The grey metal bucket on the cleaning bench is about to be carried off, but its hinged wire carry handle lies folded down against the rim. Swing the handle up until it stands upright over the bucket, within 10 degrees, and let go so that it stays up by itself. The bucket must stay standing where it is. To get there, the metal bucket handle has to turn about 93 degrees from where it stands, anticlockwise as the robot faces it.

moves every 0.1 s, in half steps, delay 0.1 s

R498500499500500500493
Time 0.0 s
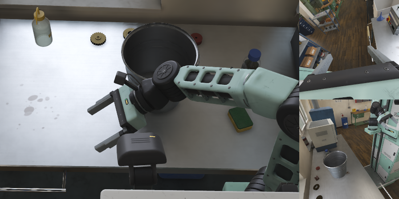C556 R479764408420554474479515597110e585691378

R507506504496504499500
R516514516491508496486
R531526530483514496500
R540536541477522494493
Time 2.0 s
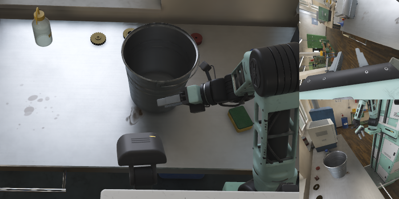C556 R527803457414549511549578538040e575699410

R563548561481532504500e490534570
R566550563482534505493
R567550566485532504500
R568552564487532506496
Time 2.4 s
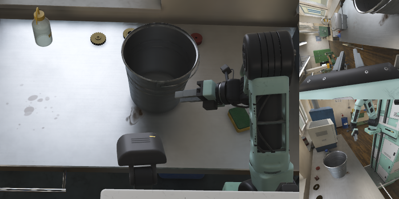C556 R542813471416548525553584514026e575707426

R568556567487530508500
R567556566489530509500
R564554566492528509500
R563556568493528510500
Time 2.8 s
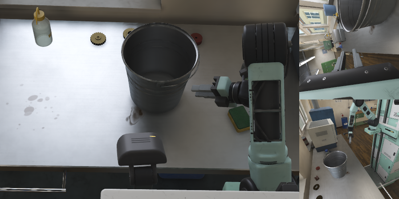C556 R556826486420546539548588496022e579719443

R560558569494526513500e528574569
R555560565494526516500e531580566
R546562564497526519500e537586560
R535562564499524523500
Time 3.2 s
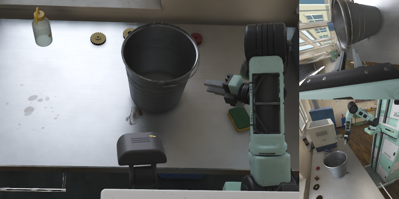C556 R568839501424538552535592484022e587737457

R517550547502520523500
R501534527501514520500
R494516513499508512500
R495504504499504504500
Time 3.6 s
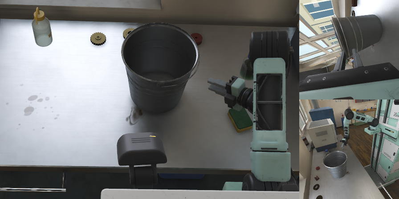C556 R570848508425528560520596480022e593749464

R496500499
hold
hold
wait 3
R498496496
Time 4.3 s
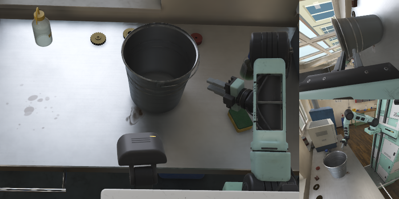C556 R570848509425528560519596480022e592750464

hold
R498496496
hold
hold
R489500502506500506500
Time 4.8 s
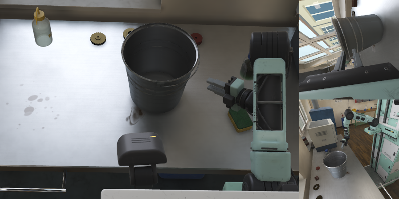C556 R570848508425528560519596480022e592749463

R477504509510500514500
R467508517514500519500e504552519
R457506524521502523500e500562522
R453504527521502523500
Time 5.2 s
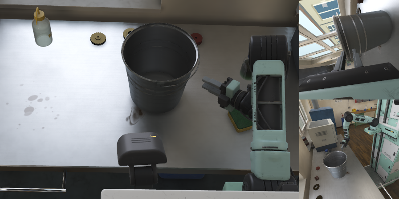C556 R563849512423511562506599490022e593759467

R458500527519502522500
R470496521512502515500
R479498513506500509500
R488496507
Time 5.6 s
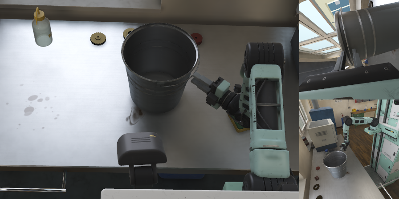C556 R556849517423496563494600500022e593767469

hold
R498498496
R498500496500500500478
hold
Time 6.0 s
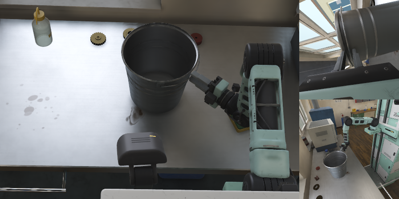C556 R556849518423495563494600500022e593768469

hold
hold
hold
hold
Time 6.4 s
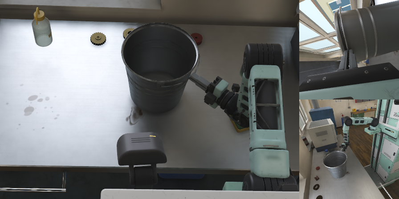C556 R556849518423495563494600500004e593768469

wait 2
R499492497499500494508
R499484497501500488500
R499476497501500481500e476452489
R498472499499500473500
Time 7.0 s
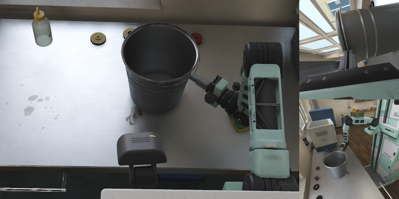C556 R556848518422500563501600501004e590762468

R497466498499500468500
R494464498500500464500
R489464498500502464500
R488464497501502462500e451422458
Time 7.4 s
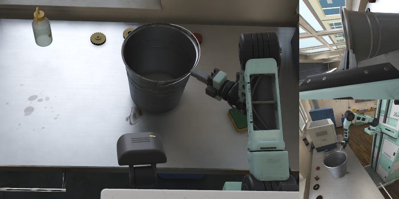C556 R555841518425520563526597501004e583745462

R485464497501500462500e447426453
R482464498498500463500e449430450
R481466497499500461500
R478468497501500462500
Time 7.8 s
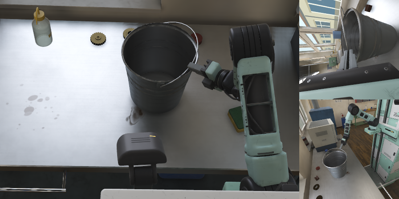C556 R552834518434540563552585500004e572730451

R476470496501500462500
R475470498501500462500
R473472497501500462500
R471474497499500461500
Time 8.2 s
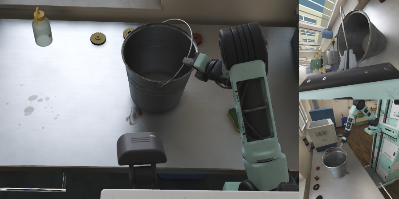C556 R547828518448556564574568501004e563719439

R469478496499500461500
R469480496501500462500
R466482497501500462500
R466484497499500461500
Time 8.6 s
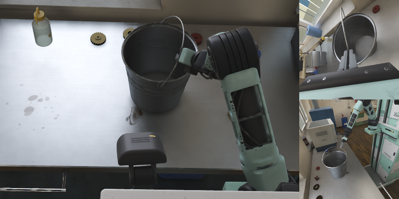C556 R540823518466568564590544501004e555714428

R463486497499500461500
R463490497499500461500
R466494497500498464500
R469496496501498469500
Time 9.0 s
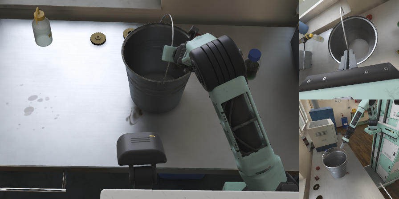C556 R533821518486576564598517501004e545715421

R478498497501500477500
R483498496499500483500
hold
hold
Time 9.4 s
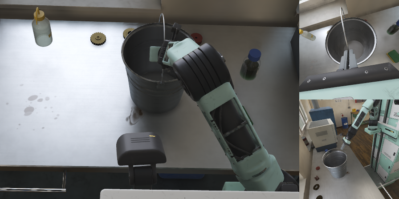C556 R529820518498577564600502501004e539717418

hold
R499500497500500500535
hold
hold
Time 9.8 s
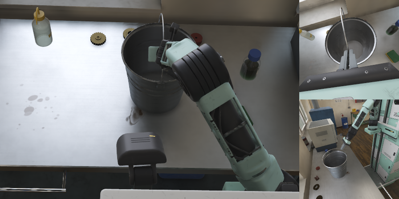C556 R528820517498576564600502501004e539717418

hold
hold
hold
R500492493500500500527
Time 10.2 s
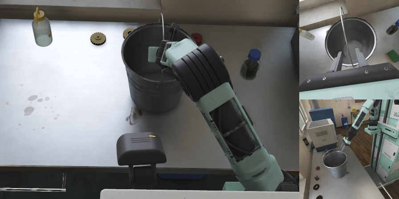C556 R528821517498577564600502501039e539717418

R501480488
R500462478500500500530
R500446467
R500434460500500500515
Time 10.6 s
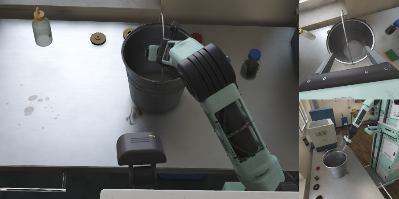C556 R529814513498577564600502501096e544711414

R502432458
R501440462
R499456473
R501476484
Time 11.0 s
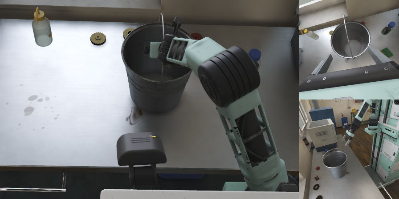C556 R529801506498577564600502501110e553703406

R500488493
hold
hold
hold
hold
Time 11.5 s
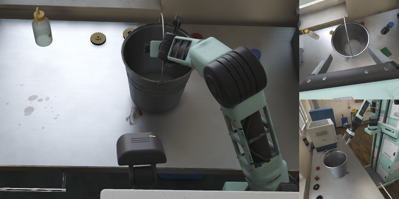C556 R529800505498577564600502501110e554702405

hold
R501500498
hold
hold
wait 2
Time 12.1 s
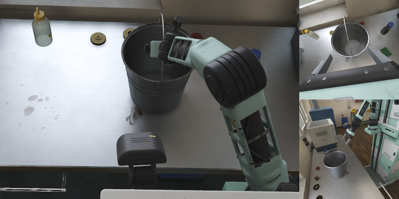C556 R529800505498577564600502501110e554702405

hold
hold
hold
hold
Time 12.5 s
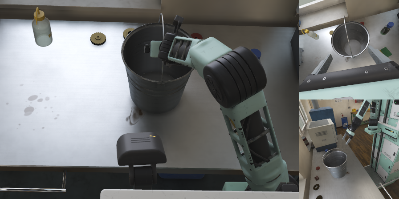C556 R529800505498577564600502501110e554702405

done
